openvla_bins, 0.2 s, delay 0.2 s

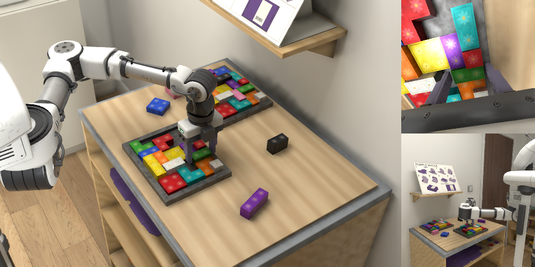R 0 53 1318, 0 76 65, 84 -35 40, 64. Base. Camera 953, 0 -76 -65

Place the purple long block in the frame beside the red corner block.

128 125 126 128 128 128 144 128 128 128
